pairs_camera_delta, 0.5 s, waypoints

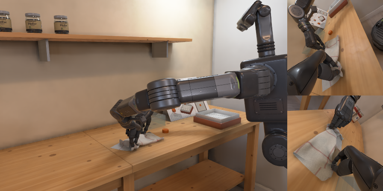R -1 210 1266, -7 96 27, -73 14 -67, 0, tips 15 40 123, 17 54 124, 6 45 63, -10 43 56, -22 42 51. L -48 236 1082, -6 97 23, -47 18 -86, 0, tips 13 -39 124, 16 -53 125, 7 -44 67, -10 -41 60, -21 -40 54. Base. Camera 1156, -2 -98 -18

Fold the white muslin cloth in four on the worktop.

R: position x=+0 y=+0 z=+0 thumb thumb_x=+1 thumb_y=+7 thumb_z=-2 index index_x=+1 index_y=-6 index_z=-2 middle middle_x=+0 middle_y=-1 middle_z=+1 ring ring_x=+0 ring_y=+0 ring_z=+0 little little_x=+0 little_y=+0 little_z=+0 | L: position x=-26 y=+1 z=-7 rotation rx=+0.3 ry=+8.5 rz=+1.4 grip=+1 thumb thumb_x=+1 thumb_y=-3 thumb_z=-1 index index_x=+0 index_y=+3 index_z=-1 middle middle_x=+0 middle_y=+0 middle_z=+0 ring ring_x=+0 ring_y=+0 ring_z=+0 little little_x=+0 little_y=+0 little_z=+0 | base forward=+0 left=+0 turn_left=+0.0
